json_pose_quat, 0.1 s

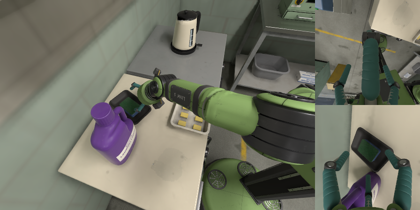R 452 -566 125, 24 -58 -78, -95 3 -31, 92. L 474 -54 303, 0 0 -100, 0 -100 0, 102. Camera 536 -174 622, -23 -53 -82, -90 43 -3
{"right": {"position": [0.452, -0.566, 0.125], "rotation": [0.106, 0.622, -0.709, 0.314], "gripper": 0.092}, "left": {"position": [0.474, -0.054, 0.303], "rotation": [0.000, 1.000, 0.001, 0.000], "gripper": 0.102}}

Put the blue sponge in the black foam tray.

{"done": true}
